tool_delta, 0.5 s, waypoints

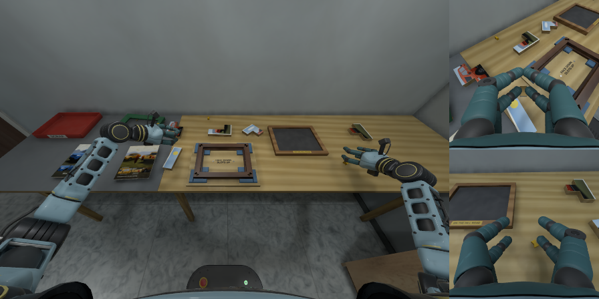R 560 498 428, 0 52 86, 100 1 0, 44, tips 19 -30 131, 19 30 131, -19 30 131, -19 -30 131. L -214 440 482, 57 58 58, 71 0 -70, 0, tips 19 5 130, 19 -8 130, -19 -11 131, -19 9 131. Base. Head 0 48. Camera 592, 0 74 67, 100 0 0

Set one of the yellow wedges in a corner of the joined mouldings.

R499534498500500500501t500500500i500500500m500500500r500500500 L500500500t500499499i500504499m500505498r500495498 B500500500 E501500
